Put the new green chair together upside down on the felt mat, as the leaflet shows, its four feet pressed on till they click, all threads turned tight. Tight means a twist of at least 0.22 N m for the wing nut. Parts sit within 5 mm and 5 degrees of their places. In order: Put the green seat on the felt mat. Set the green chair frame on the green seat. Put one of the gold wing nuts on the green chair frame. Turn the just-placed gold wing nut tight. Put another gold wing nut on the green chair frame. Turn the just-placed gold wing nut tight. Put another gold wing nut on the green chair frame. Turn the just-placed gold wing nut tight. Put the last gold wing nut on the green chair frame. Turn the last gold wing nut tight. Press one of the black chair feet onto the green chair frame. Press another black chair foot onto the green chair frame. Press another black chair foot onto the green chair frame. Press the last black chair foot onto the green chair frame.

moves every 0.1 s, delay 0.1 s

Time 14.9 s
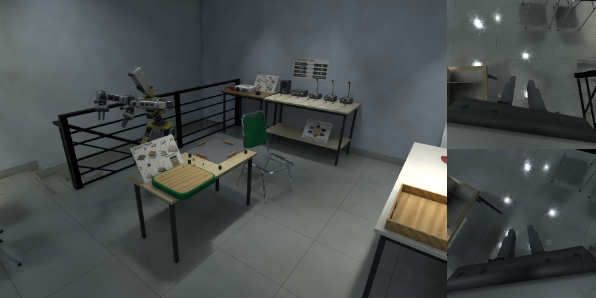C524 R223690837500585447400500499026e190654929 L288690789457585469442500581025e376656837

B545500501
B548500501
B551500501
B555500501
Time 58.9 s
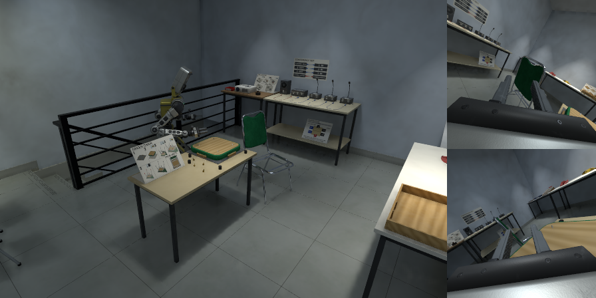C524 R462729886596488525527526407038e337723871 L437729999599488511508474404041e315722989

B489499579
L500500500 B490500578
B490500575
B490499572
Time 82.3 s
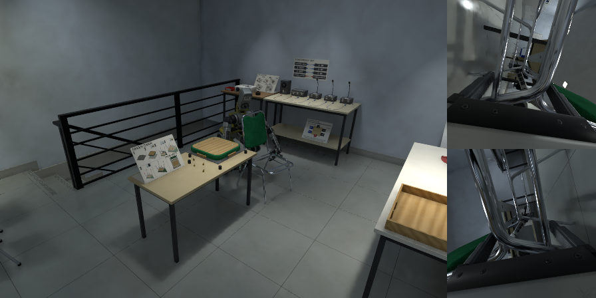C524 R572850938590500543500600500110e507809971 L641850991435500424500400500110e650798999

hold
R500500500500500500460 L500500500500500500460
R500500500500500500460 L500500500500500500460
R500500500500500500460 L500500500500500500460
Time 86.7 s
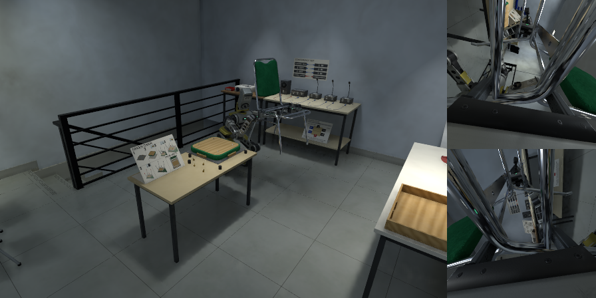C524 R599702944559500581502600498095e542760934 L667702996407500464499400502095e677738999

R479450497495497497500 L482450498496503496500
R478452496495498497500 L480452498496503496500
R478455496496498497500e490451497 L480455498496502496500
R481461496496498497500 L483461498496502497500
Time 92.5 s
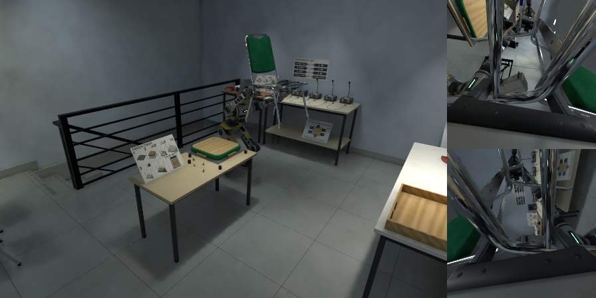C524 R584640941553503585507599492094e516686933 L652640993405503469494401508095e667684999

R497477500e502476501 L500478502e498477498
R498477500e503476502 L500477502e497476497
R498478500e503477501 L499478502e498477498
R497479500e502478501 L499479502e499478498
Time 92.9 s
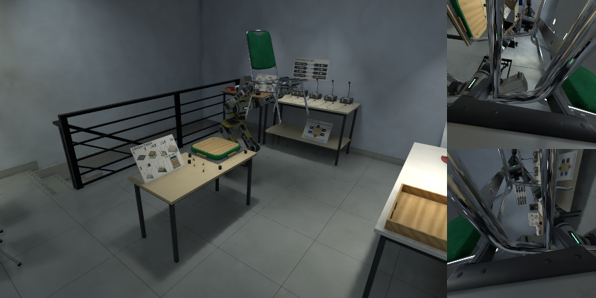C524 R584631941553503584507599492094e516677933 L652631993405503469494400508095e667674999

R498478500e502478501 L500479502e498478497
R498478501e502477501 L500478502e498477498
R498478501e502477501 L500478502e498477498
R497478500e502477501 L500478502e498477498
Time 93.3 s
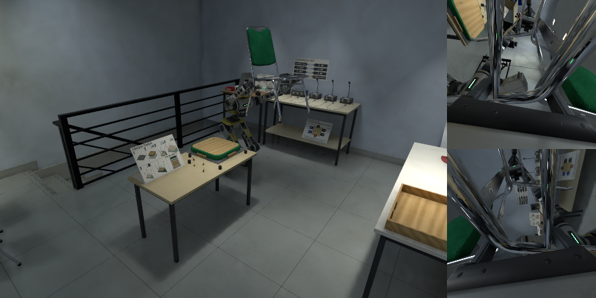C524 R584622940553503584507599492094e516668933 L652622993405503469494401508095e667666999

R497477500e503476502 L499478502e498477498
R497479500e503478501 L499479502e498478499
R498480501e502479501 L500480503e499479499
R498483501e499481500 L500483502e501482501
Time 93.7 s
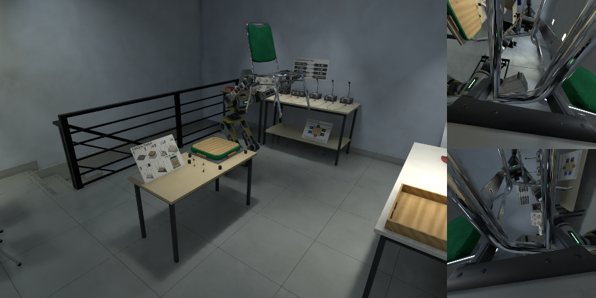C524 R584614940553503584507599492094e516659933 L652613993405503469494400508095e667657999

R497487500e499485499 L499488502e502486502
R497492500e500493500 L499493502e500493501
R498496500e502497501 Le498497498
Re503497502
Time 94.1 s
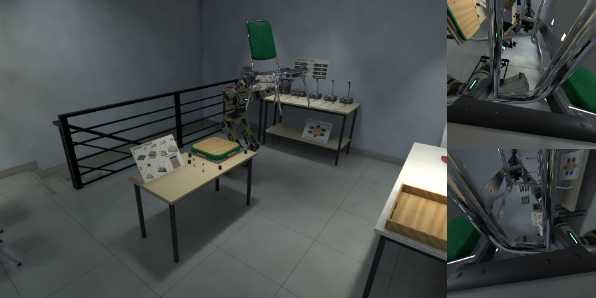C524 R584609940553503584507599492094e515655932 L652609993405503469494401508095e669652999

hold
hold
hold
B501500500
B506500500
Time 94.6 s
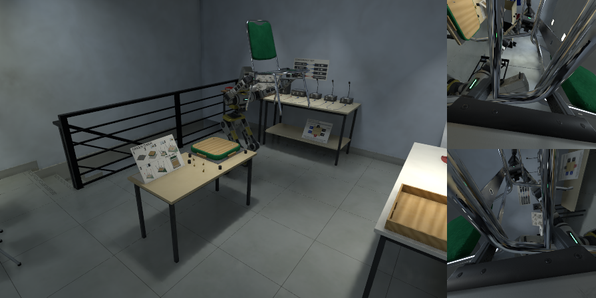C524 R584609940553503584507599492094e515655932 L652609993405503469494401508095e669652999

B514500500
B522500499
B529500499
B535500499
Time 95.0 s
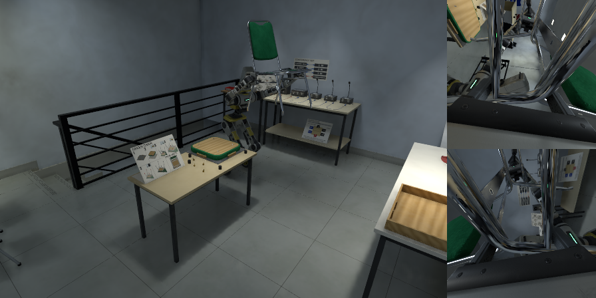C524 R588609935554503584507599492094e518654928 L656609987405503469494401509095e672652999

B541500499
B546500499
B551500498
B556500498
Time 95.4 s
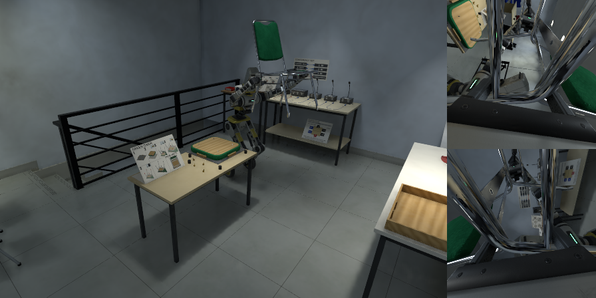C524 R599609920554503584507599492094e529654914 L668609972405503470494401509095e683652999

B560500498
B563500498
B566500498
B568500498
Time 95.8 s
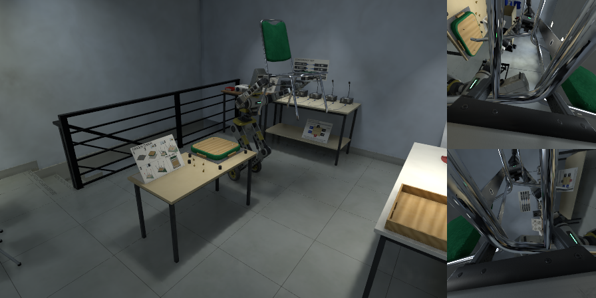C524 R615609898554503584507599492094e544654893 L684609949405503470494401509095e699652999

B570500498
B570499498
B570499498
B569500498
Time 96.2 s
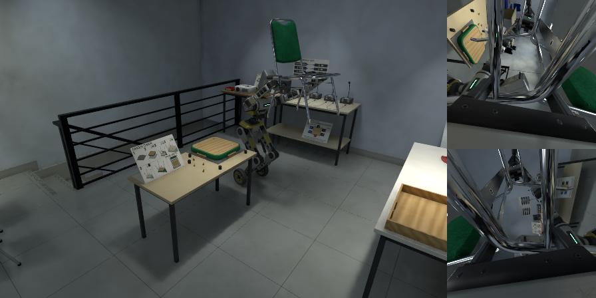C524 R634609872555503583507599492094e562654868 L703609923404503471494401509095e718652987

B568500498
B565500498
B562500498
B559500498
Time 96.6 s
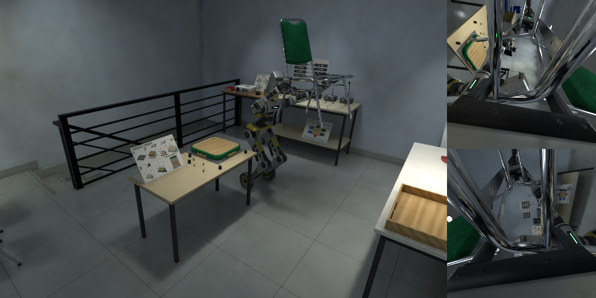C524 R653609845556503583507599492094e584655839 L722609896404503472494401508095e740652956

B555500499
B550500499
B545500499
B539500499
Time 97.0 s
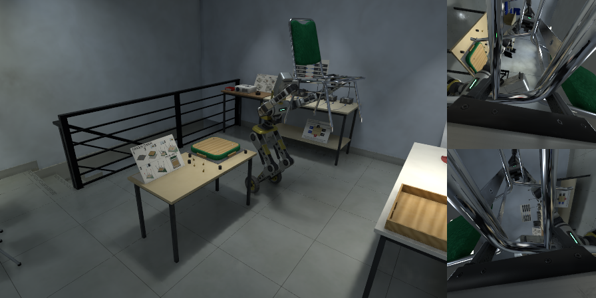C524 R665609828556503583507599492094e594655824 L734609879404503472495400508095e751652941

B532500499
B526500499
L499497504498500498500 B520500499
L499497503 B513500499
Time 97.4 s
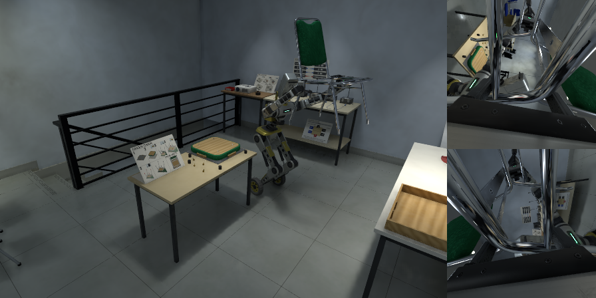C524 R672609817556503583507599492094e602655812 L742609868404503472495400508095e759652929

hold
hold
hold
hold
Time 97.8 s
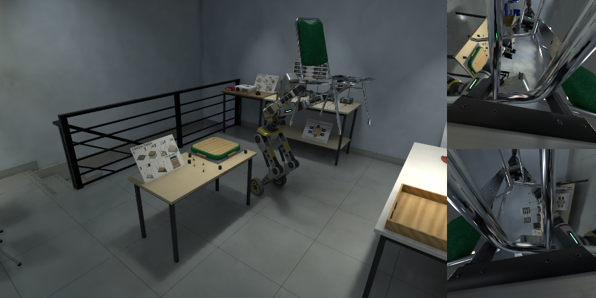C524 R673609816556503583507599492094e604654810 L743609866404503472494401508095e761652926

hold
hold
hold
R499497502500500500500 L499497502500500500500 B501500499
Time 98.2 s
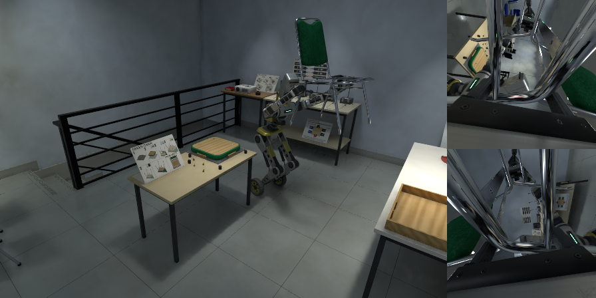C524 R673609816556503583507599492094e604654810 L743609866404503472494401509095e761652926

B505500494
B511500486
B518500477
R497498500 L498497499 B524499469
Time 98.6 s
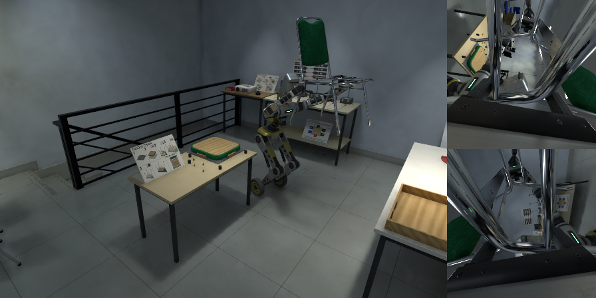C524 R672609813559502581506600493094e603655809 L743609861403502475496400508095e763652922

R497497501498500499500 B530499462
L497497501 B536498455
R498498501 B542498448
B546498442
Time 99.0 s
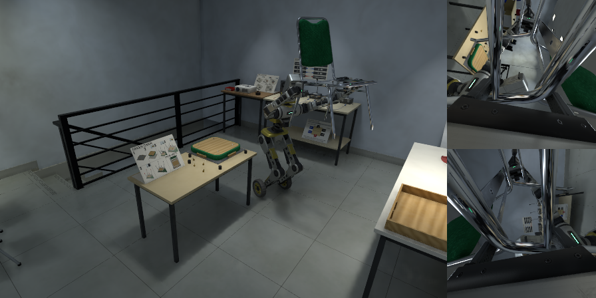C524 R665609798569502573505600492094e597655803 L742608836401502487496400509095e769652897

B550497437
L498497502 B554496432
B557496428
L498497501498501499500 B560496424
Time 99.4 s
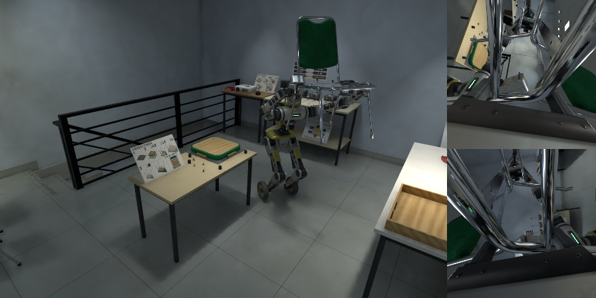C524 R652609775582502557503600491094e586655795 L735609798400502508498400509095e773652854

B561496422
R498497503 B562496421
B563495420
B564495420
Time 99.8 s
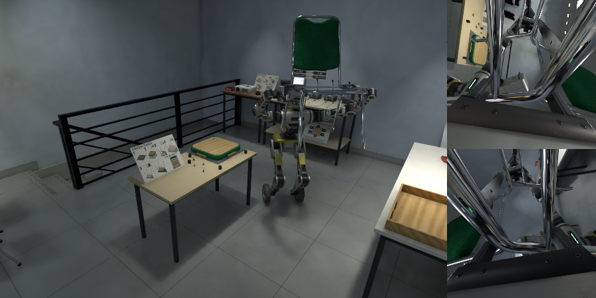C524 R630609753594502535501600491094e571655789 L715609755405502532501400509095e766652800

B563495421
B561496423
B558496426
B555496429
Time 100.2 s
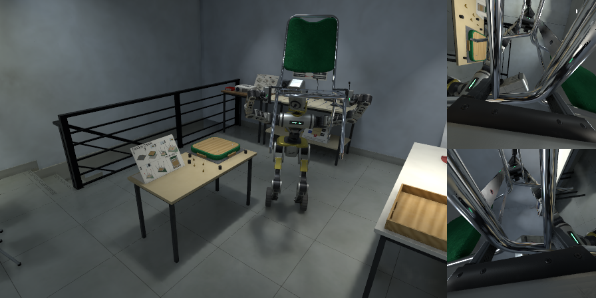C524 R602609737599502511499600491094e554655786 L686609718416502554503400509095e746652749

B552496433
B549497438
B544498444
B539499451
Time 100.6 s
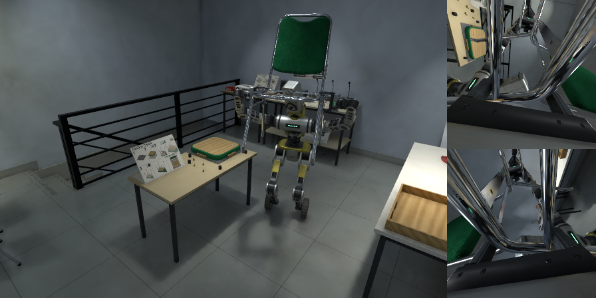C524 R577609730600502491497600491094e539655787 L655609694429503570504400508095e720652711

L503496504498500501500 B534499458
B528499465
R502497503 B522499472
L503497504 B515500480
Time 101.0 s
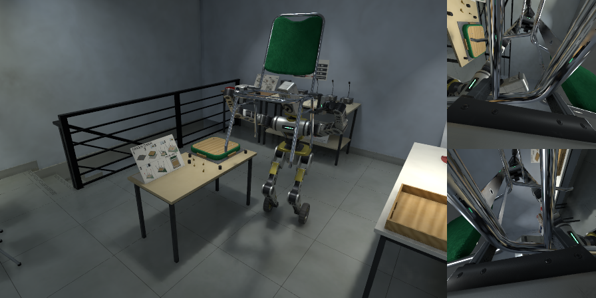C524 R561609727598502479496600492094e530655789 L634609682438503578505400507095e699652690

R503497503 B509500489
R504496502 L505497503
hold
hold
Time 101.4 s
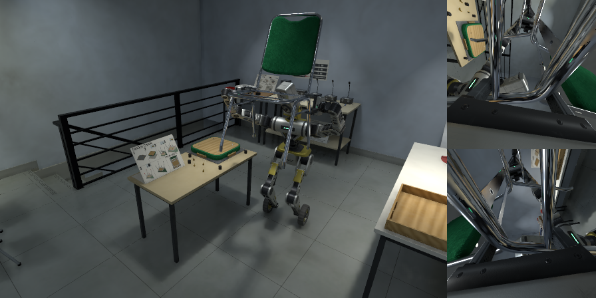C524 R558609727597502477496600492094e528655790 L630609680440502580505400507095e693652684

hold
hold
R501497502500500500500 L501497502500500500500
B502500495
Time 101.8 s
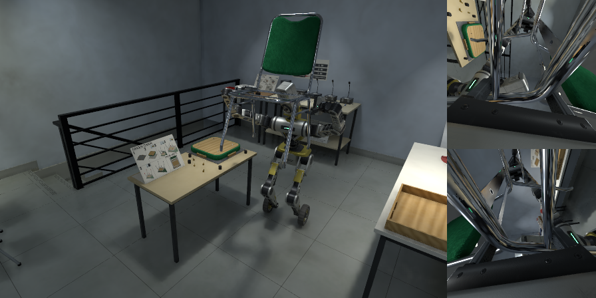C524 R558609727597502477496600492094e528655790 L630609680440502580506400507095e693653684

B504500488
L500497502 B508500480
B511500473
B513500466
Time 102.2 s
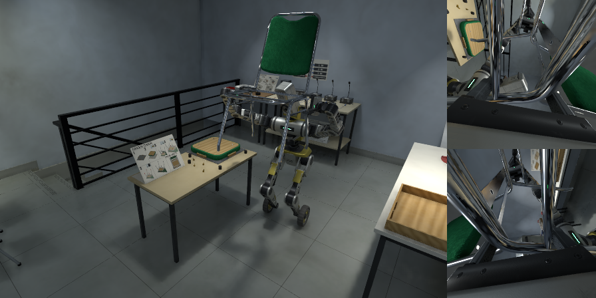C524 R554609729596502472496600493094e527655793 L624608679443502582505400506095e688653681

B515499459
R501497503 L501497503 B518499453
L500497503 B520499447
B522499442
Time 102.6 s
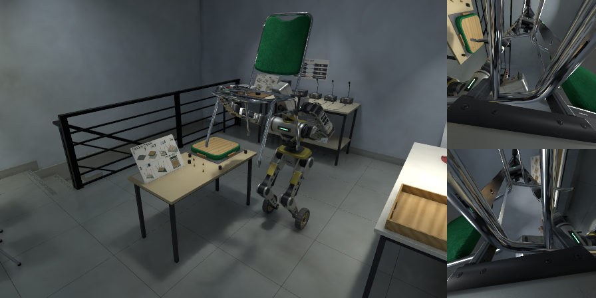C524 R540609737590502457495600494094e523655805 L601609677457502590506400505095e664653668

B524498437
R502497503 B526498432
B528498428
B529498425
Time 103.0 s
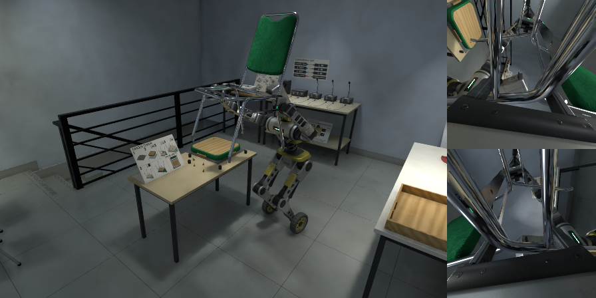C524 R526609750581502442494600495094e521655817 L574609679474502596507400504095e639653661

L502497502 B529498422
B530498420
R503497503 B530498419
B531498419
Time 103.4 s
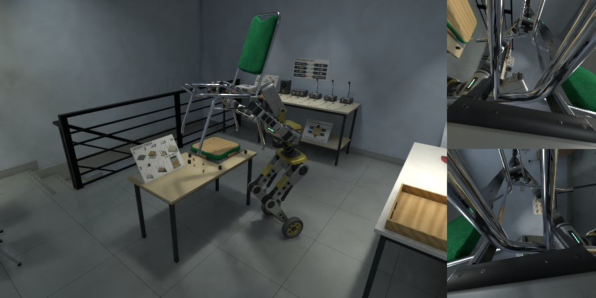C524 R510609770564502424493600496094e522655837 L540609690498502600508400502095e599653656

B531498419
B531498420
B530497421
B529497423
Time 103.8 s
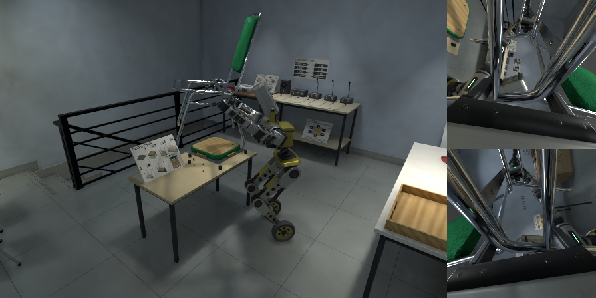C524 R500609794543502410492600498094e528655856 L509609709523502597508400500095e558653662

B528498426
B526499430
B525499434
B523499439
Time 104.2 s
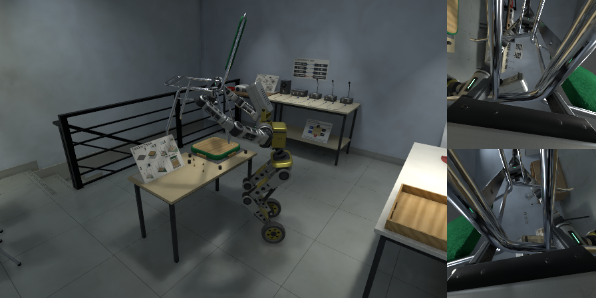C524 R496609820519502402492600500094e541655875 L484609736546502589507400498095e515653680

R503497500 B522499444
R503497499 B519499449
B517499455
B515499462
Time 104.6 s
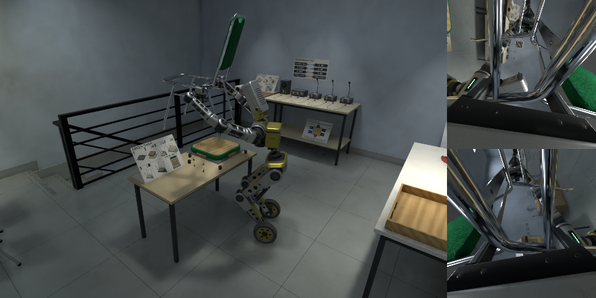C524 R497609836505502400492600501094e548655882 L472609754559502581507400497095e497653692

B512500469
L503497498 B509500475
B506500483
R503497498 L503496497 B504500491
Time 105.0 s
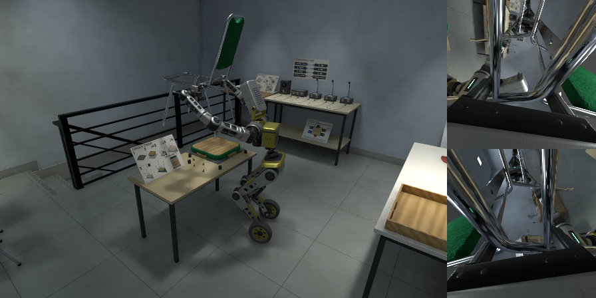C524 R499609845496501400492600502094e554655887 L467609765566502575507400497095e484653703

R502497497
hold
hold
hold
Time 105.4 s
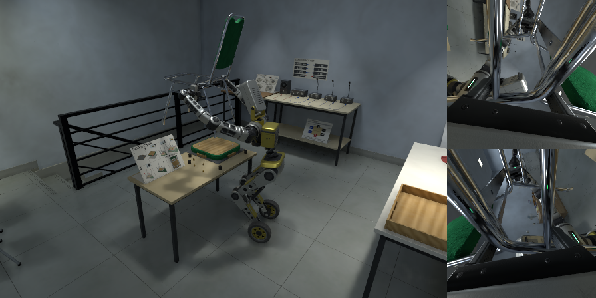C524 R498609845495501400492600502094e555655888 L466608766566502575507400497095e483652705

R503497500
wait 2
R502497499500500500500 L502496499500500500500
B502500492
B507500476
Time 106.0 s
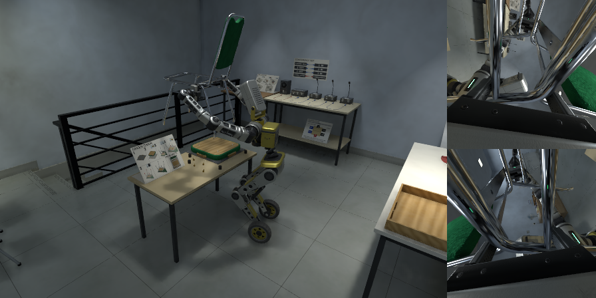C524 R499609846495501400493600501094e555655888 L466608766566502575506400497095e483652705

L503498502 B512500459
R504498503 B515499447
B517499442
R504497499501500502500 B516499445
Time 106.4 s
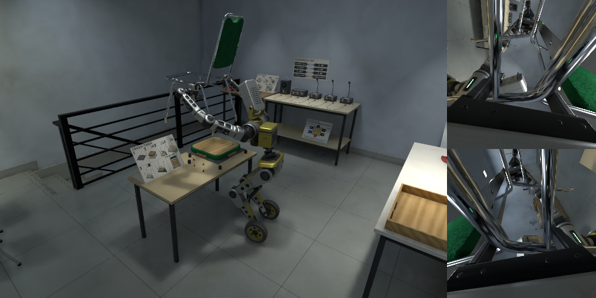C524 R503609856484501401494600502094e564655892 L462609781574501567505400497095e471653718

R502497498 B513499455
B508500470
hold
R501496495 L502496495
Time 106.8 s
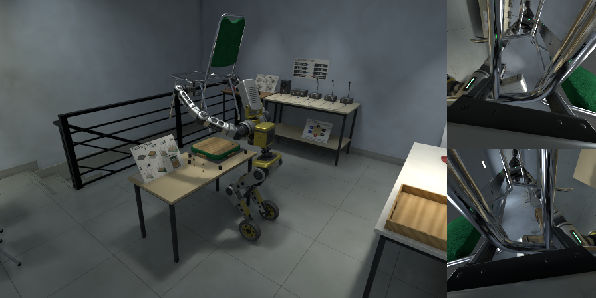C524 R511609870470500405494600502094e576655896 L459608801583501556504400496095e460653737

hold
hold
hold
R502497501500500498500 L501497500499500499500
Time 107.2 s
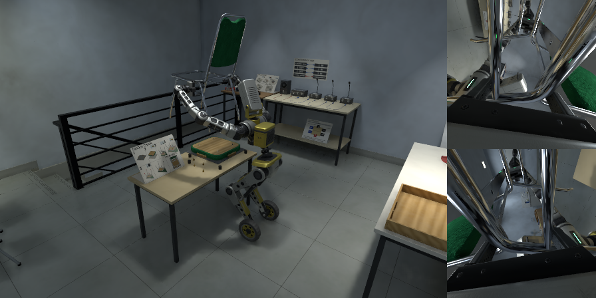C524 R511609869470501405494600503094e576655896 L459608800583502556505400496095e460653737

R502496502499500496500 L501498501497500497500
R501498506497500493500 L500499504495501495500
R501499508496500492500 L500500507494501494500
R501500511495499491500 L501500509493501492500
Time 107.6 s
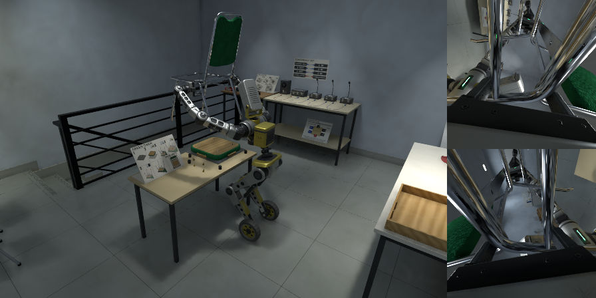C524 R510608870470498405501600498094e576656896 L459608802583498556497400501095e459654737

R501500512494499490500 L501500510492502491500
R500500511493498489500 L499499510492502491500
R500500511493498490500 L499500510492503490500
R499501510493497490500 L499500509493503491500
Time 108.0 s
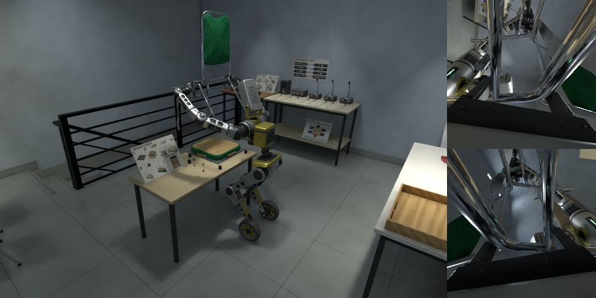C524 R508610877468489406524595481094e575658897 L457610808582489557475405518095e458657739

R499500509493496491500 L498499508493504491500
R498500508493496492500 L497499506494504491500
R497500507493496492500 L496500506494504491500
R496500505493496493500 L495500504495504491500
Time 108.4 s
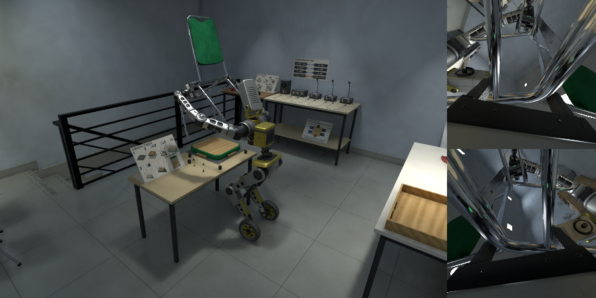C524 R505611883466480408545582465094e573661897 L454611814579480558454417533095e457660741

R496499504492496494500 L494499503496504491500
R495499503492496494500 L494498502496505491500
R495499504492495495500 L494498502497505491500
R494499504491495496500 L494499502499505490500
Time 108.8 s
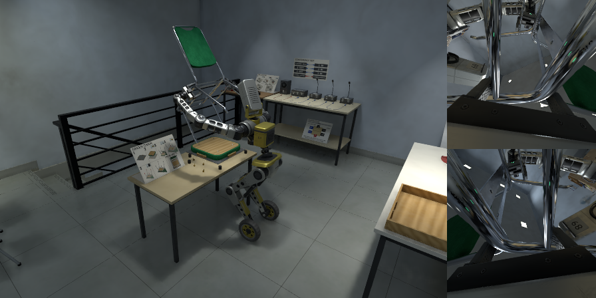C524 R501613886464471411559566454095e573663897 L449613817575471559440434545095e456662742

R494499504491496496500 L493499502498504490500
R494499504491496496500 L492499502499504490500
R494499505491496497500 L493498502500504490500
R494499505491497497500 L493499503500503490500e500504506
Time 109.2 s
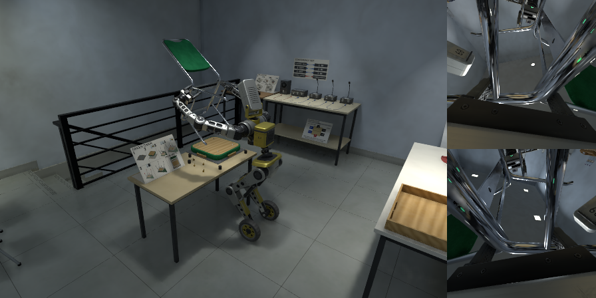C524 R495615890460461417572544445095e571667898 L444615821569461561428457554095e455665743

R494499505491497497500 L492499503499502490500e500504504
R494501506491498497500 L491500504499502490500e500506507
R493502506491498497500 L490501504500501491500e500506506
R493504507491499497500 L490502505500501491500e500507506
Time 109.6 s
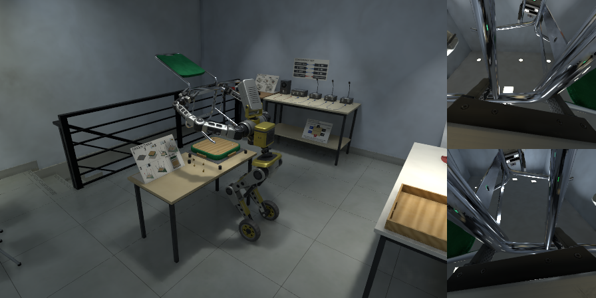C524 R489618894454453425578518441095e572670899 L438618825559453565421483559095e455668742

R493504508491499497500 L490503505500501490500e500508506
R492505508491500497500e495505499 L490505505500500490500e499506505
R491506508491500497500e496504499 L489506505499500490500
R492505508491500496500 L489505505499499490500
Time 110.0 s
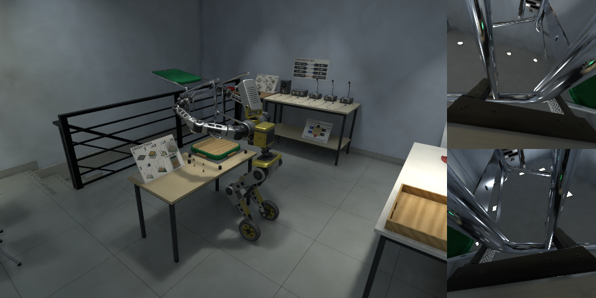C524 R483624899445449434579492440095e573673900 L431624830548449571420508560095e454671741

R493506508491500496500 L489506505499499491500
R493507509491500496500 L489507505498500490500
R493507510491501496500 L489506506498499490500
R494507511492501495500 L491507507497499490500
